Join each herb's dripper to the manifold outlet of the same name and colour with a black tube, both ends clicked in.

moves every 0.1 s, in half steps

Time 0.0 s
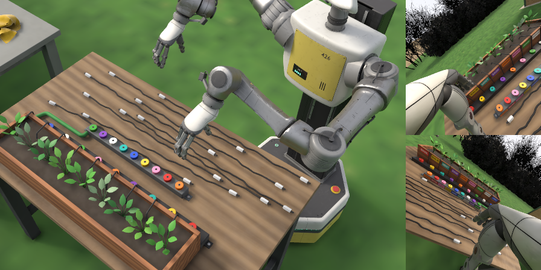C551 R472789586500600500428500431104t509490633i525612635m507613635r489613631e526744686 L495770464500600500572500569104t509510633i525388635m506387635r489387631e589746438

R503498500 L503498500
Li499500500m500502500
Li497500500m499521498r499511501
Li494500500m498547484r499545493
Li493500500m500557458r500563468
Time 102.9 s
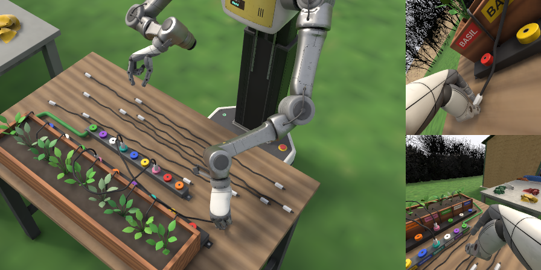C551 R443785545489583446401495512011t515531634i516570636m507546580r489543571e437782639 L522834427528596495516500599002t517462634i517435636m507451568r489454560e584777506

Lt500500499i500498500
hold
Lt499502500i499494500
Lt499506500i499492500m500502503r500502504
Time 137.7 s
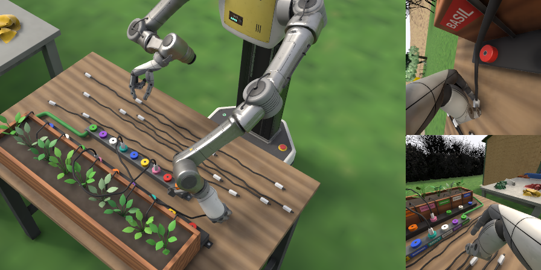C551 R443803545489583446401495512011t515531634i516570636m507546580r489543571e437800639 L520833438537582544452477585007t516466635i516432636m507453581r489457572e551751494

Lt501494500i501506500
Lt500499500
Lt501492497i501509497m500500499r500500499
Lt502481492i503519492m500500497r500500497
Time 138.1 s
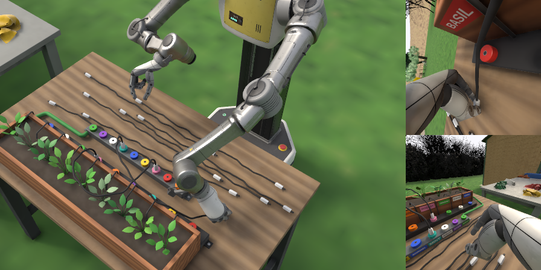C551 R443803545489583446401495512011t515531634i516570636m507546580r489543571e437800639 L520833438537582544452477585002t516463635i517436636m507453580r489457572e551751494

Lt503475490i504522490m500500496
Lt501485495i502513495r500500497
L504488505t501488496i502511496m500500497r500500497
L506476508t501488496m500500497r500500497
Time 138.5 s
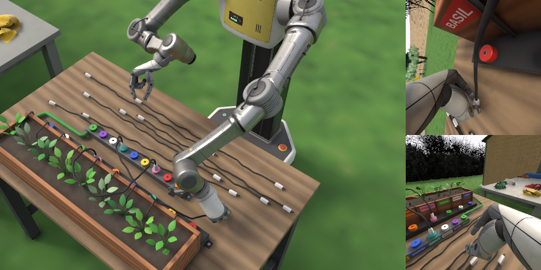C551 R443803545489583446401495512011t515531634i516570636m507546580r489543571e437800639 L520833438537582544452477585001t517462634i517437635m507453576r489456567e552750494

L509458509t501488496m500500497r500500497
L511446512t501487496i502512496m500500497r500499497
L510446510t501484495i502515495m500500497r500499497e519460481
L507458510t502481493i503518493m500500497r500499497e510468490
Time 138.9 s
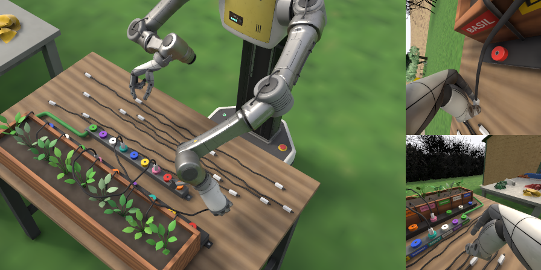C551 R443803545489583446401495512011t515531634i516570636m507546580r489543571e437800639 L521824439537582543452477585001t517462634i518437635m507453572r489456564e559741488

L505474506t502480493i503519492m500500497r500499497
Lt501488496i502512495m500500497
Lt501488496i501512496m500499497r500499499
Lt501488496r500499499
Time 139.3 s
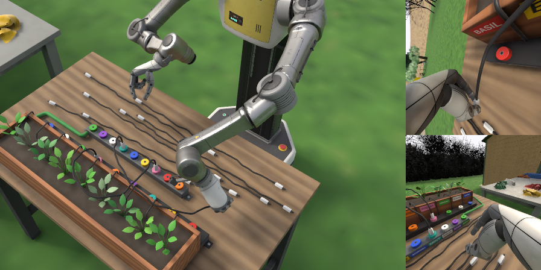C551 R443803545489583446401495512011t515531634i516570636m507546580r489543571e437800639 L521821440537582543452477585001t517461634i518437635m507452569r489455561e560738487

Lt501488496m500499499
R501492502e502494499 L501492502t501488497e491500504
R501478502e502480499 L501478502t501488496e491488504
R501462502e499464498 L501460502t501488496e491470504
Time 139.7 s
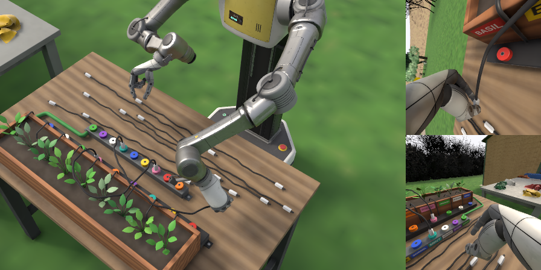C551 R443801545489583446401495512011t515531634i516570636m507546580r489543571e437798639 L521819440537582544452477585001t517462634i517436635m507451568r489454560e560737487

R502450503e498456494 L502448503t501488496e494460502
R502446503e498456494 L502446503t501488496e494458502
R503452500e499456496 L502452503t501488496e492462503
R503456500e500456497 L502454503t501488496e491464504
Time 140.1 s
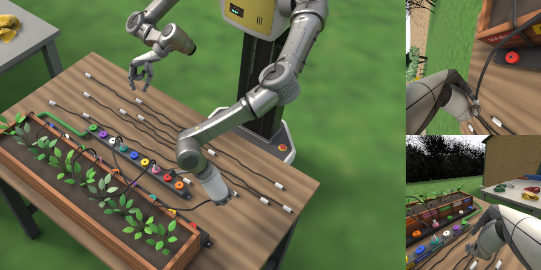C551 R443791545489583446401495512011t515531634i516570636m507546580r489543571e437789638 L521809440537582544452477585001t517461634i517436635m507451568r489454560e560727487

R501456502e500456500 L502456503t501488496e491464504
R501460502e501458502 L502460503t501488496e489468505
R501470502e502460506 L501470502t501488496e486476508
Lt501488496
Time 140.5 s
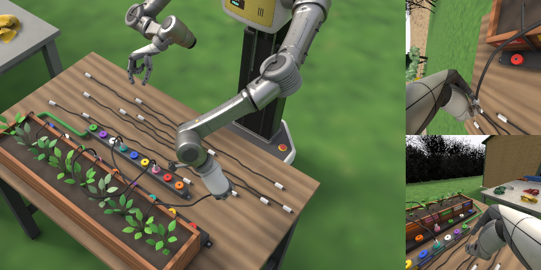C551 R443783545489583446401495512011t515531634i516570636m507546580r489543571e438780639 L521801440537582544452477585001t517461634i517436635m507451568r489454560e560719487

Lt501488496
Lt501488496
Lt500488496
Lt500488496
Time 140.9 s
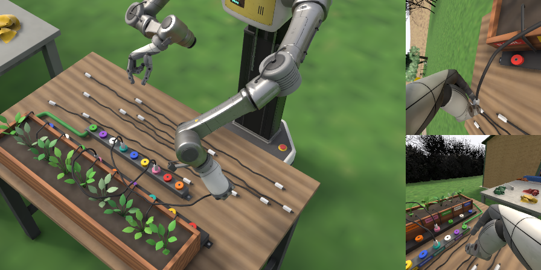C551 R443783545489583446401495512011t515531634i516570636m507546580r489543571e438780639 L521801440537582544452477585001t517461634i517436635m507451568r489454560e560719488

Lt500488496
L501492504500502503500t501484495i503517494
L495484506500504507500t501482494i503519493
L486470508502506513500t501481493
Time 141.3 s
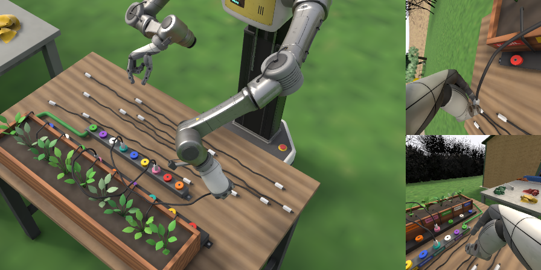C551 R443783545489583446401495512011t515531634i516570636m507546580r489543571e438780639 L521800440536583543454476585001t517461634i517437635m507451568r489454560e561717487

L474452512505508524500t501481493
L466436515504510532500t501481493
L461428518504512536500t502480493i504521492
L457428519504512536500t502476490i505525489
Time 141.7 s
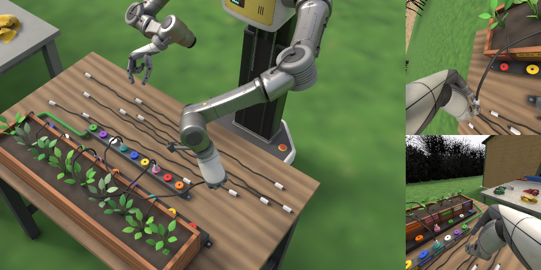C551 R443783545489583446401495512011t515531634i516570636m507546580r489543571e438780639 L513789442522588543466466588001t517461634i517437635m507451568r489454560e571708483

L453434520504512532500t503472488i506529486e526462496
L444440521500512527500t503468485i506532483
L434452528494510519500t503468485
L426462534489506513500t502475490i505525489m500500499r500499499
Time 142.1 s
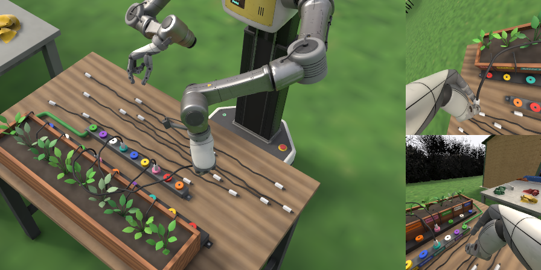C551 R443783545489583446401495512011t515531634i516570636m507546580r489543571e437780639 L501777447509591541481461590000t517461634i517437635m507451568r489454560e574701482

L422470539486504508500t501482494i503519493
L418474537483504507500t501482494
L420482533481506509500t501482493r500500501e441496518
L424494525479506513500t501481493m500500501
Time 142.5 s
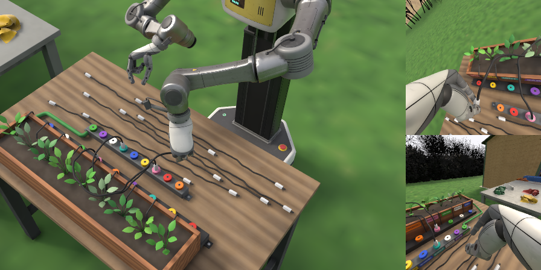C551 R443783545489583446401495512011t515531634i516570636m507546580r489543571e437780639 L484772453505595530486471595001t517461634i517437636m507451567r489453559e565699485

L429510512476504518500t501481493
L439528498475504523500t502478491i504523490
L452542488476504528500t502474489i505527487
L465550483479502533500t503470487i506531485
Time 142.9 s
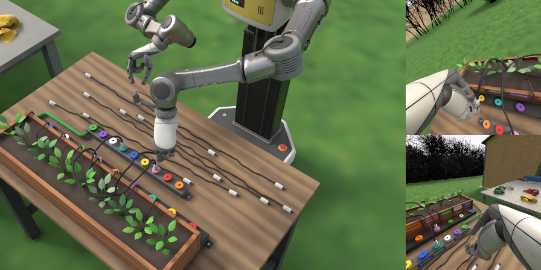C551 R443783545489583446401495512011t515531634i516570636m507546580r489543571e438780639 L469777453491599514492486599000t517461634i517437635m507451567r489453560e560704487

L481552481483500537500t504466484i507534482
L493556480485500538500t504463481i508537479e538560487
L499558481487500537500t504461479i508538477e540566491
L497560485489500535500t504461480e532572496
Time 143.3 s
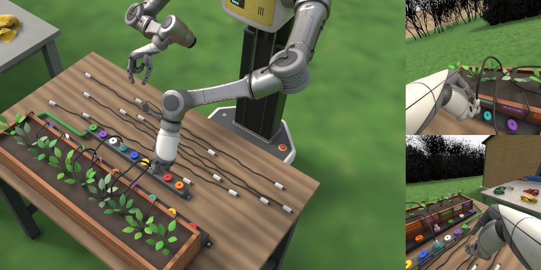C551 R443783545489583446401495512011t515531634i516570636m507546580r489543571e437780639 L465788449468595503495495600000t517460634i517437635m507451567r489453560e566715485

L497562490491500531500t504462480e528572502
L498564494493500528500t504462480e520578507
L499564496492500523500t504462480e515576511
L499556496494500519500t504462480
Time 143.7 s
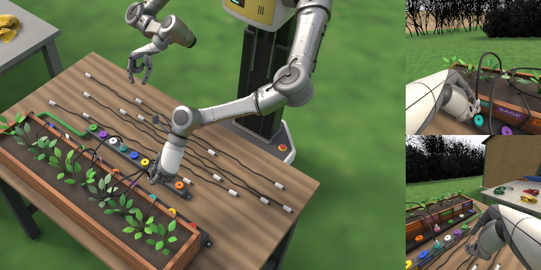C551 R443783545489583446401495512011t515531634i516570636m507546580r489543571e438780639 L463800447450587498496500600000t517460634i517437635m507451568r489453560e571729485

L502544499495500514500t504462480
L502524499497498510500t504465483i507535481
Lt503470487i506530485
Lt501478491i504523490m500499499r500500499
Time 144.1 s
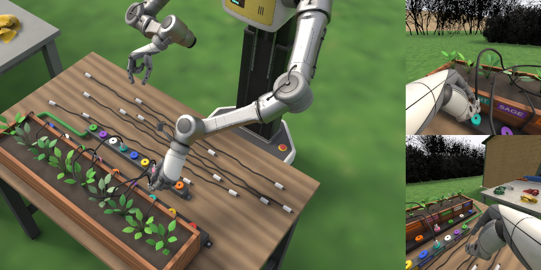C551 R443783545489583446401495512011t515531634i516570636m507546580r489543571e438780639 L462807446444583496495501600000t517461634i517437635m507451568r489453560e572737487

Lt501482494i504519493
Lt501482493
L503508500498500501500t501482493i502519492m500501500
L503532500494500502500t501482493m500501501r500500501
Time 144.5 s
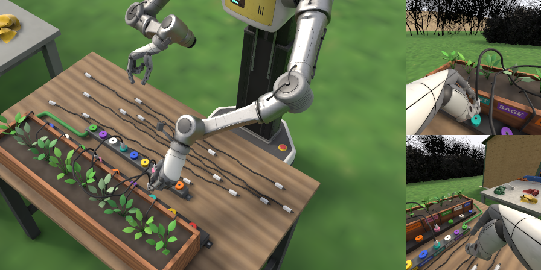C551 R443783545489583446401495512011t515531634i516570636m507546580r489543571e438780639 L462807446444583496495502600001t517461634i519437636m507451567r489453559e572738487

L501550502492500503500t501482494e487544519
L501548502t501481494e484538519
L501538502t501481494e487530517
L502528503498500501500t501481493e491524514
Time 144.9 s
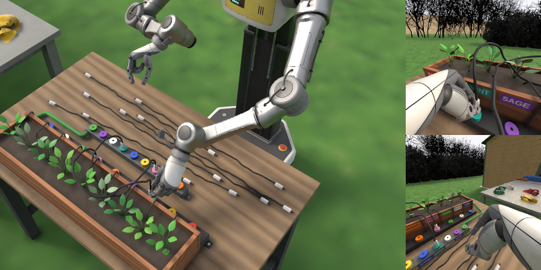C551 R443783545489583446401495512011t515531634i516570636m507546580r489543571e438780639 L462817446443582493495505600001t516462634i517438635m507452567r489453560e571745490

L502522503t501481493
L501516502t501481493
L503514500t501481493
Lt502477491i504522491
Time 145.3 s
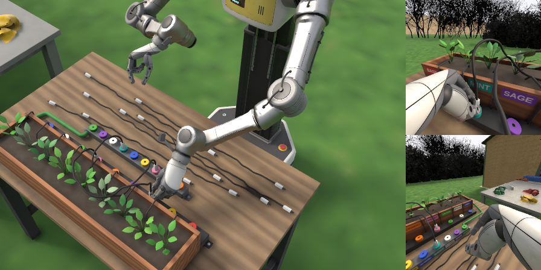C551 R443783545489583446401495512011t515531634i516570636m507546580r489543571e438780639 L462821446442581493495506600001t517462634i517438635m507452567r489453560e570748492

Lt503473488i505526488
Lt503469486i506529486
Lt504466484i507533483
Lt504462481i507536480
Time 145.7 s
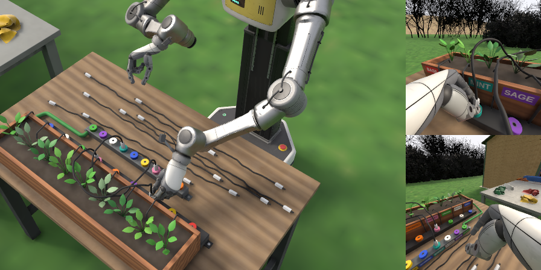C551 R443783545489583446401495512011t515531634i516570636m507546580r489543571e438780639 L462821446442581493495506600000t517461634i517438635m507452567r489453560e570748492

L501502502t505461479i508538478
Lt505461479
Lt505461480
Lt505462480
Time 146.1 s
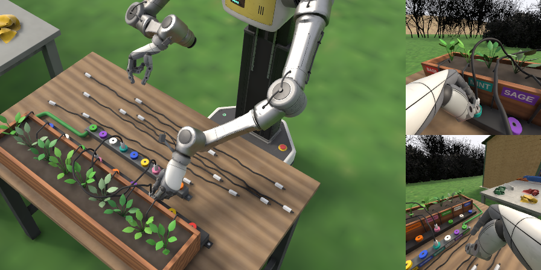C551 R443783545489583446401495512011t515531634i516570636m507546580r489543571e438780639 L462821446442581493495506600000t517461634i517438635m507452567r489453560e570748492

Lt505462480
Lt505461480
Lt505461480
Lt505461480
Lt505461480
Lt505461480
Lt505461480
Lt505461480
Lt505461480
L501504502499500498500t504463481i507537479
L501508502494500499500t504464482i507536480
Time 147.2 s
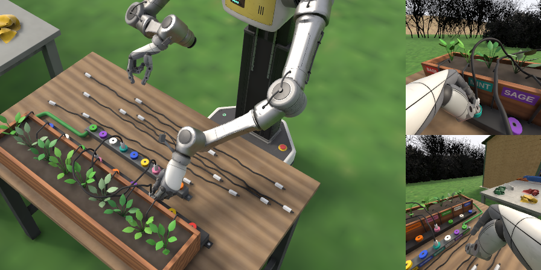C551 R443783545489583446401495512011t515531634i516570636m507546580r489543571e438780639 L462821446443582492495506600000t517461634i518438635m507452567r489453560e570748492

L501512504490500500500t504464482i507535481
L501514504490500500500t504465482
L501518502492500499500t504465483e492528516
L500520500493500498500t504465483i507534482e494532519
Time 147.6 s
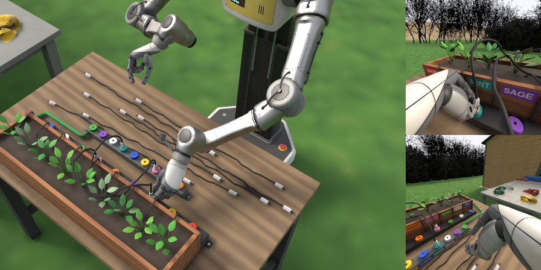C551 R443783546489583446401495512011t515531634i516570636m507546580r489543571e438780639 L462822446443581487495513599000t517461634i517438635m507452567r489453560e569751494

L502522499494500499500t504465483e494530519
L502520496t504465483e492522516
L502522496497500500500t504466483i507534482
L502524496t504466483
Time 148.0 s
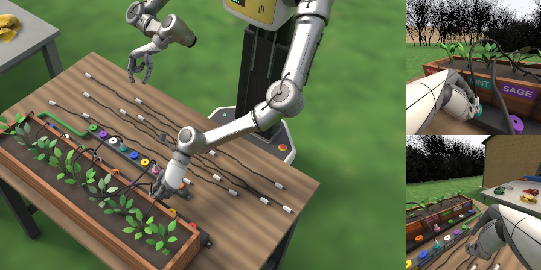C551 R443783546489583446401495512011t515531634i516570636m507546580r489543571e438780639 L462823446442580485496515599000t517460634i517437635m507452567r489453560e570754496

L502522496500500497500t504466483
L504516495508500497500t504466484
L502512496512498499500t504466484
Lt504466484
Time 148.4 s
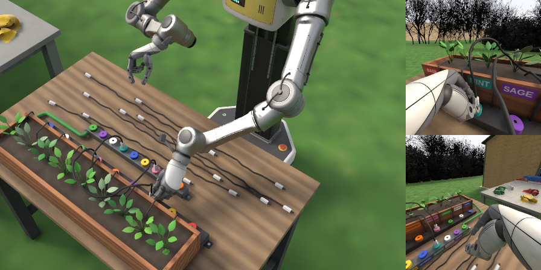C551 R443783545489583446401495512011t515531634i516570636m507546580r489543571e438780639 L462823446443581488496511599000t517460633i517437635m507452567r489453560e570753495

L502510499502500499500t504466484
Lt504466484
Lt504466484
L502508499t502479492i504521491
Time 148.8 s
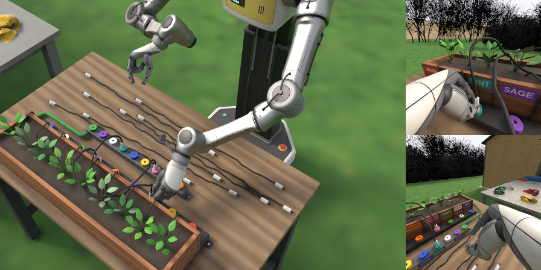C551 R443783545489583446401495512011t515531634i516570636m507546580r489543571e438780639 L462823446443581489496510599000t517460634i517437635m507452567r489453560e570753495

L503502500500500500500t500496499i500504499
L503498500t500501500i499500500
Li499500500
L500492500502500499500t500501500i500500499
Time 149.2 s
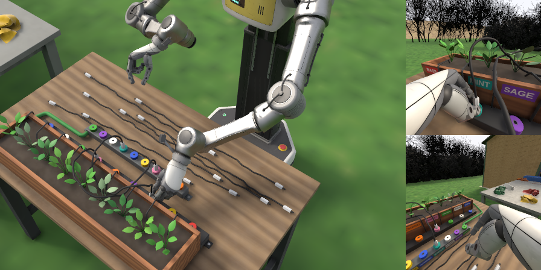C551 R443783545489583446401495512011t515531634i516570636m507546580r489543571e438780639 L462823446443581489496510599003t516463634i517436636m507451568r489453560e570753494

L497478500508500497500i500499500
L496464498511500495500t499503499i499497499
L494460499514500492500i499496499
L496470501512500493500t500503500i500498500e483462487
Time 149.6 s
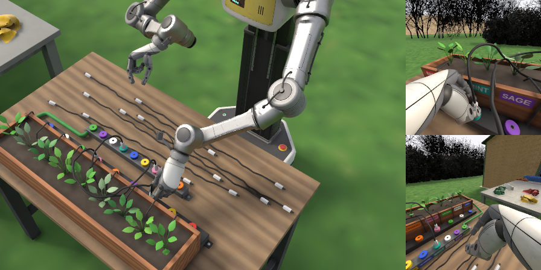C551 R443783545489583446401495512011t515531634i516570636m507546580r489543571e438780639 L461818446445584495496503600007t516465633i517433635m507451568r489453560e570747492

L497482500m500501505r500502504
Lr500503507
L504498502m500501508r500503507
Lr500501506
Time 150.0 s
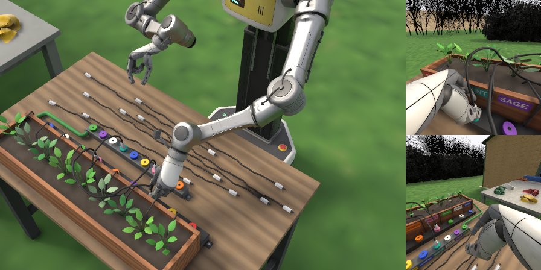C551 R443783545489583446401495512011t515531634i516570636m507546580r489543571e437780639 L461816446447585497496501600009t516467634i517432635m507453573r489456567e569744491

Li499500500m499499504r500500504
Lt500499500i500502500m499500505r500500503
L508500501t500497500i500505500
L511500502
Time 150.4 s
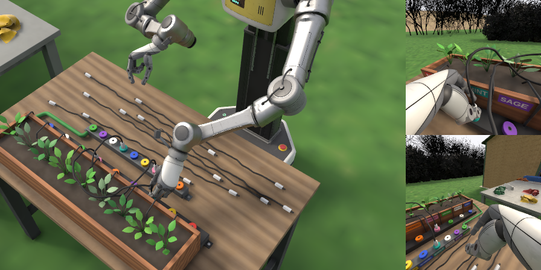C551 R443783545489583446401495512011t515531634i516570636m507546580r489543571e437780639 L461816446447585497496501600006t516466634i517434636m507453580r489456571e569744491

Lt500497501i500505500
L504498502t500497501i500505500
Lt501496500i501505500
Lt501494500i501506500
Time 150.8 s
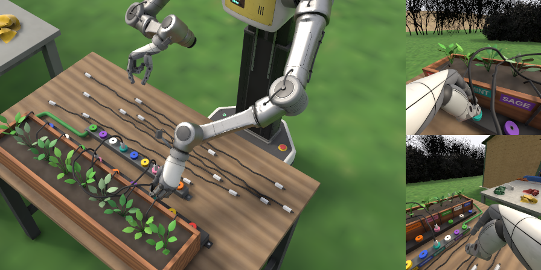C551 R443783545489583446401495512011t515531634i516570636m507546580r489543571e438780639 L462816446447585497496501600000t516462635i517440636m506453581r489456571e570744490

Lt501494500i501506500
L501500502i500501500
Lt501490497i502512496m500500499
Lt502489496i502512496m500500498r500500498
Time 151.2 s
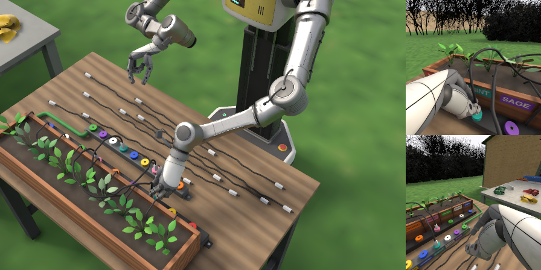C551 R443783545489583446401495512011t515531634i516570636m507546580r489543571e438780639 L462815446447584497496501600000t517461636i518443636m506453580r489456571e570744490

Lt501489496m500500497
Lt502487497i502511497r500500498
Lt502487497m500500498
L501504502t502487497r500500499
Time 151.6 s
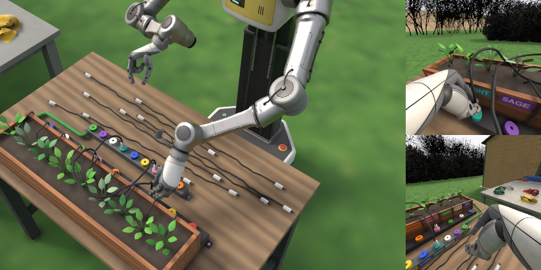C551 R443783545489583446401495512011t515531634i516570636m507546580r489543571e438780639 L462815446447584497496501600000t517460635i518442636m506453577r489456569e570744490

L501508502t501489497
L501514502t501489497
L501520502t501489497
L501526502t501489497
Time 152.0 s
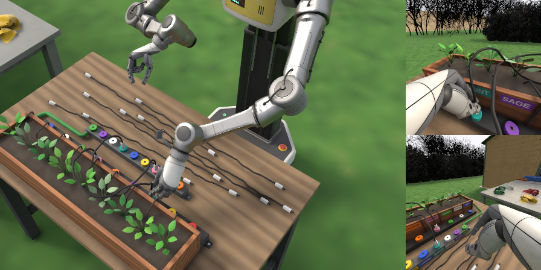C551 R443783546489583446401495512011t515531634i516570636m507546580r489543571e437780639 L462816445446584497496501600000t517460635i519442637m506453577r489456568e570745491

L501530502t501489497
L500534503t501489497
L500536503
L501530502
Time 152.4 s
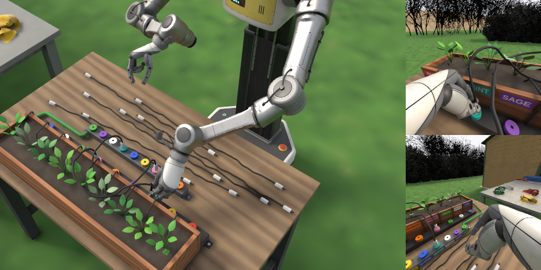C551 R443783546489583446401495512011t515531634i516570636m507546580r489543571e438780639 L462817446446584497496501600000t517460635i519442637m506453577r489456568e569747492

L501532502
L503534500
L504532502
L503526500
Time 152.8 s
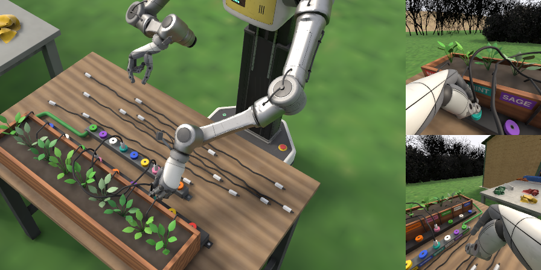C551 R443783546489583446401495512011t515531634i516570636m507546580r489543571e437780639 L462818446446584497496501600000t517460635i519442637m506453577r489456568e569747492

L501522502
hold
hold
L501510502
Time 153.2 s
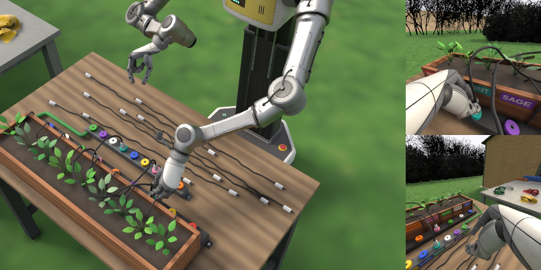C551 R443783545489583446401495512011t515531634i516570636m507546580r489543571e437780639 L462817446446584497496501600000t517460635i519442637m506453577r489456568e569747492

L503498500e493490498
L501494502
L501492502
Lt501489497
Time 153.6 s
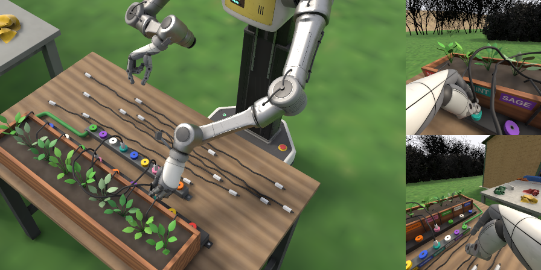C551 R443783545489583446401495512011t515531634i516570636m507546580r489543571e438780639 L462817445447585497496500600000t517460635i519442636m506453577r489456568e570745491

L501494502t501489497
L501494502500500500500t501489497
Lt501489497
Lt501489497
Lt501489497
Lt501489497
L502494503t501489497
L502492503t501489497
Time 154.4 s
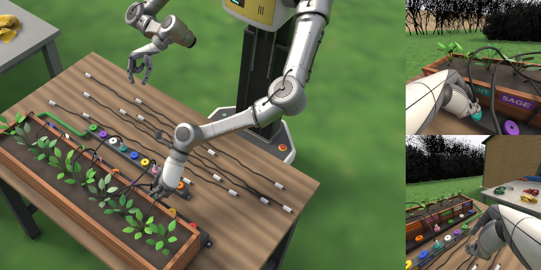C551 R443783545489583446401495512011t515531634i516570636m507546580r489543571e438780639 L462816446447585498496500600000t517460636i519442637m506453577r489456568e570744491

Lt501489497
Lt501489497
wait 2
L501494502t501491497i501511497
L501496502t500498498i499502498m500500501r500500501
Lt499506498i498492499m500500503r500500503
L504496505t499508498i498487499m500500503
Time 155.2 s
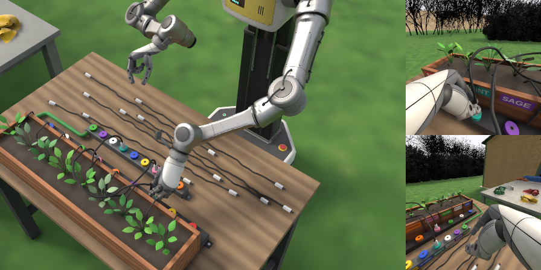C551 R443783545489583446401495512011t515531634i516570636m507546580r489543571e438780639 L461816445447585497496500600000t516462635i517441637m506453578r489456569e570744491

L508490504t499508499i499487498
L513486501t499505500i499492499m500500501
L520472500t500501500i500498500
L531454502i500500501
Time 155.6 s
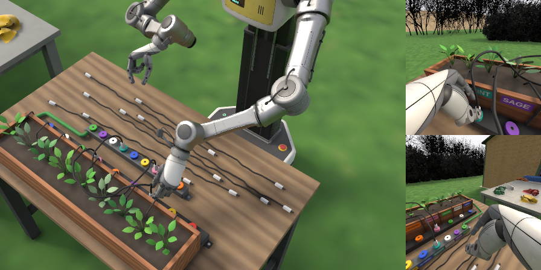C551 R443783545489583446401495512011t515531634i516570636m507546580r489543571e438780639 L464813446447585497496501600012t515470634i517429635m507453580r489456571e572743489

L544434505e549454472
L552420504e555444470
L555412504e560440474
L555412504e558440478
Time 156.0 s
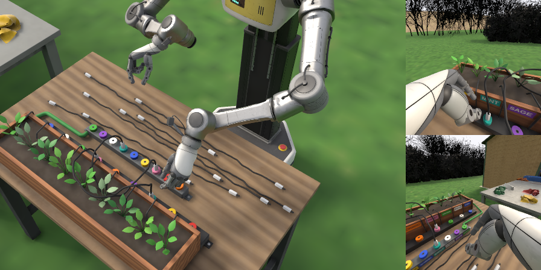C551 R443783545489583446401495512011t515531634i516570636m507546580r489543571e438780639 L473798446447584497496501600012t515469634i517429636m507453580r489456571e585732483

L545428504e548450485
L532448504e533464491
L517472503
hold
